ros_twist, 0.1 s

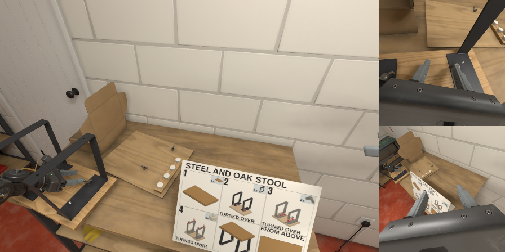R 482 -319 471, 58 58 -57, 71 -70 0, 70. L 548 593 61, 67 -41 -62, -52 -85 0, 56. Base. Camera 135 15 727, 78 14 -60, 18 -98 0

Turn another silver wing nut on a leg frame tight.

right_twist: {linear: {x: 0.000, y: 0.000, z: 0.000}, angular: {x: 0.00, y: 0.00, z: 0.00}}
right_gripper: {position: 0.070}
left_twist: {linear: {x: 0.112, y: -0.052, z: -0.001}, angular: {x: 0.00, y: 0.00, z: 0.00}}
left_gripper: {position: 0.056}
cmd_vel: {linear: {x: 0.000, y: 0.000}, angular: {z: 0.00}}
